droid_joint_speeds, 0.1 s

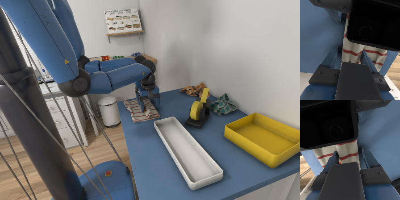R joints -31 6 86 7 -87 -61, 415 17 17, -1 15 -99, 100 3 0, 74. L joints -13 -2 95 8 -91 -75, 412 110 17, -1 -14 -99, -100 -3 1, 73. Torso joints 742. Base. Camera 275 -688 397, 18 89 -42, 97 -24 -10

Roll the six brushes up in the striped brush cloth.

[0.01, 0.06, -0.05, 0.00, -0.01, -0.01, 0.27, 0.02, 0.04, -0.02, 0.00, -0.03, -0.01, 0.28, 0.000, 0.000, 0.000, 0.00]
